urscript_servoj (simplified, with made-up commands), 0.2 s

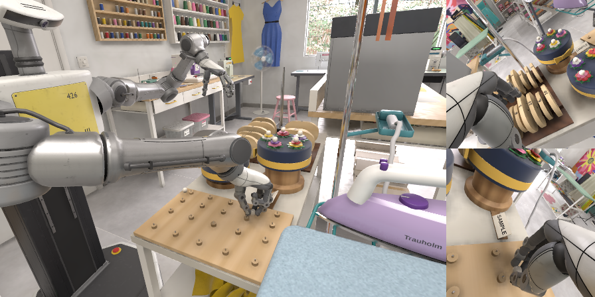R joints 86 35 -86 75 -98 42 -158, 689 48 50, -1 0 -100, 75 66 -1, 7, tips 17 39 134, 26 62 136, 6 62 135, -11 44 65. L joints -10 78 50 114 -94 96 -168, 403 501 270, 0 0 -100, -100 0 0, 104, tips 9 10 133, 25 -112 135, 6 -113 135, -11 -113 131. Torso joints 581. Base. Camera 831 -468 452, -36 85 -38, 93 37 -5
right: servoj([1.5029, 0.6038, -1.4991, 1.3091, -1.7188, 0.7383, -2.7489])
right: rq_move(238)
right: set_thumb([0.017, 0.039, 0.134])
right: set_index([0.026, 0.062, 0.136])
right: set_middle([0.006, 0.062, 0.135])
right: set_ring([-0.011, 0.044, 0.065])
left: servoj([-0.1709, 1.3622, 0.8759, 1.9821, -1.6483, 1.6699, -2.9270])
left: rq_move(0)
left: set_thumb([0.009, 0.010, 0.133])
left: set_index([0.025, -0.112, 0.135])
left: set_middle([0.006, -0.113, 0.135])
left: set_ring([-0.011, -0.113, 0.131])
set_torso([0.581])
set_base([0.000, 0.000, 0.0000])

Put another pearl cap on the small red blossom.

right: servoj([1.5805, 0.5859, -1.4998, 1.3631, -1.7627, 0.8030, -2.5830])
right: rq_move(255)
right: set_thumb([0.017, 0.050, 0.130])
right: set_index([0.025, 0.056, 0.133])
right: set_middle([0.006, 0.057, 0.133])
right: set_ring([-0.011, 0.045, 0.062])
left: servoj([-0.1716, 1.3609, 0.8768, 1.9816, -1.6486, 1.6700, -2.9284])
set_base([0.000, 0.000, -0.0001])
